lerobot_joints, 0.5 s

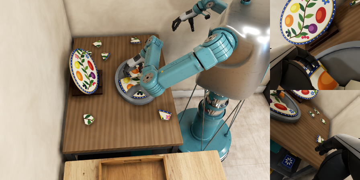R joints 15 38 -24 141 34 -87 19, 366 -165 154, 0 0 -100, 85 52 0, 96, tips 15 -12 123, 21 106 124, 4 106 125. L joints 48 38 -69 110 17 -110 113, 451 252 70, 1 4 -100, -56 -83 -4, 64, tips 15 -5 125, 24 -84 126, 6 -83 125. Torso joints 335. Base. Camera -90 1035 1107, 35 -52 -78, -82 -57 2
{"right_j1.pos": 14.8, "right_j2.pos": 38.3, "right_j3.pos": -23.9, "right_j4.pos": 140.6, "right_j5.pos": 34.3, "right_j6.pos": -87.1, "right_j7.pos": 18.6, "right_grip.pos": 100, "right_thumb_x.pos": 15.1, "right_thumb_y.pos": -12.1, "right_thumb_z.pos": 123.1, "right_index_x.pos": 21.2, "right_index_y.pos": 105.7, "right_index_z.pos": 124.2, "right_middle_x.pos": 4.1, "right_middle_y.pos": 106.4, "right_middle_z.pos": 125.3, "left_j1.pos": 48.3, "left_j2.pos": 38.3, "left_j3.pos": -69.1, "left_j4.pos": 109.6, "left_j5.pos": 17.2, "left_j6.pos": -109.9, "left_j7.pos": 112.8, "left_grip.pos": 67, "left_thumb_x.pos": 15.0, "left_thumb_y.pos": -4.9, "left_thumb_z.pos": 124.5, "left_index_x.pos": 24.0, "left_index_y.pos": -84.5, "left_index_z.pos": 125.6, "left_middle_x.pos": 6.2, "left_middle_y.pos": -83.1, "left_middle_z.pos": 125.1, "t1.pos": 335.0, "forward.pos": 0.0, "left.pos": 0.0, "turn_left.pos": 0.0}

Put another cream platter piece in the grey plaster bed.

{"right_j1.pos": 14.9, "right_j2.pos": 38.3, "right_j3.pos": -23.9, "right_j4.pos": 140.7, "right_j5.pos": 34.3, "right_j6.pos": -87.2, "right_j7.pos": 18.6, "right_grip.pos": 100, "right_thumb_x.pos": 15.0, "right_thumb_y.pos": -12.0, "right_thumb_z.pos": 123.1, "right_index_x.pos": 21.2, "right_index_y.pos": 105.6, "right_index_z.pos": 124.3, "right_middle_x.pos": 4.0, "right_middle_y.pos": 106.3, "right_middle_z.pos": 125.3, "left_j1.pos": 41.7, "left_j2.pos": 47.9, "left_j3.pos": -64.1, "left_j4.pos": 113.5, "left_j5.pos": 21.1, "left_j6.pos": -115.1, "left_j7.pos": 127.8, "left_grip.pos": 51, "left_thumb_x.pos": 15.1, "left_thumb_y.pos": -15.0, "left_thumb_z.pos": 124.6, "left_index_x.pos": 23.6, "left_index_y.pos": -79.3, "left_index_z.pos": 125.5, "left_middle_x.pos": 6.2, "left_middle_y.pos": -76.9, "left_middle_z.pos": 124.2, "t1.pos": 334.4, "forward.pos": 0.0, "left.pos": 0.0, "turn_left.pos": 0.0}
